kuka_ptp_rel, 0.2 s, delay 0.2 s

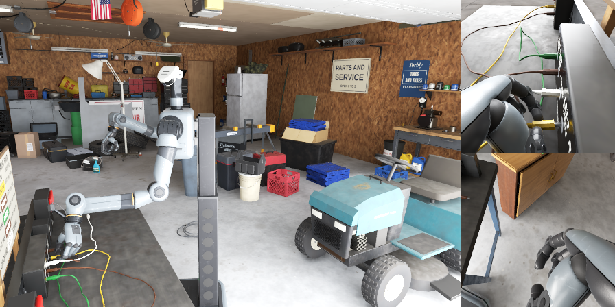R joints 16 57 -7 126 67 -100 49, 470 -256 1126, -41 21 -89, 91 -1 -42, 11, tips 17 27 107, 26 65 109, 6 44 75, -13 40 67. L joints 5 16 17 82 -23 -81 133, 466 593 916, 50 24 -83, 68 -71 20, 0, tips 16 -34 107, 25 -55 109, 6 -45 63, -14 -43 56. Torso joints 804. Base. Camera -83 1728 1597, -9 -97 -24, -100 9 1

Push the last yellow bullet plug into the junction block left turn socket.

L: PTP_REL {A1 1.30, A2 0.56, A3 0.05, A4 -1.37, A5 0.54, A6 -1.48, A7 -1.25}
L: GRIP(0.2)
L: SET_thumb({thumb_x 0.1, thumb_y -1.3, thumb_z -0.7})
L: SET_index({index_x 0.0, index_y 0.9, index_z -0.5})
